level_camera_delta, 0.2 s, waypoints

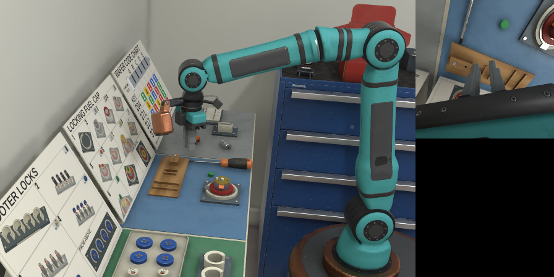R -17 735 1564, -1 100 -1, 51 -1 -86, 17. Camera 1627, 2 41 91, 100 -5 0

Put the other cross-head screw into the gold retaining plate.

R471508547501490499501
